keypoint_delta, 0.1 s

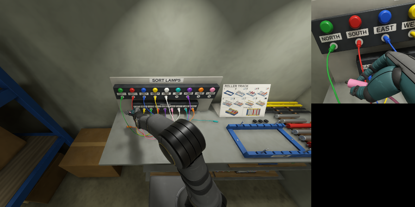R -176 524 493, -75 59 30, 37 0 93, 4, tips 14 28 105, 13 50 105, 6 38 53. Base. Head 0 42. Camera 740, 0 66 75, 100 0 0

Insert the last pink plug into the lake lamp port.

R533494514507501520506501510t500509498i501492498m500500501 B500500500
